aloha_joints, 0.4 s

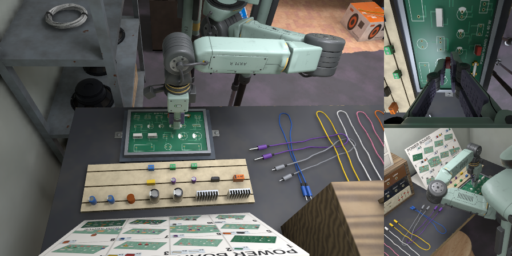R joints -54 107 73 125 67 94 2, 584 -78 69, 0 0 -100, -97 -24 0, 8. Torso joints 567. Base. Camera 1051 11 694, -59 -5 -81, -18 98 6
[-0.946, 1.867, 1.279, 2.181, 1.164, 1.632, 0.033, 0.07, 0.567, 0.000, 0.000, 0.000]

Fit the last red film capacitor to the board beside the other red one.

[-0.802, 1.915, 1.287, 2.251, 1.125, 1.561, -0.173, 0.00, 0.567, 0.000, 0.000, 0.000]
